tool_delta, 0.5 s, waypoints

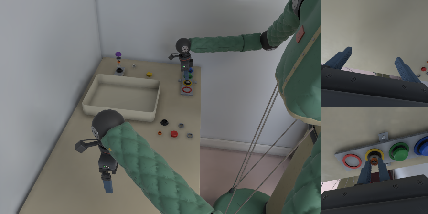R 202 945 1379, 20 98 -3, 12 0 99, 18. L -114 727 516, 0 100 0, 12 0 99, 110. Base. Camera 1803, 3 65 76, 100 -4 0

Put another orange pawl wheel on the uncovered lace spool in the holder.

R498499507500500500489 L500500500 B500500500
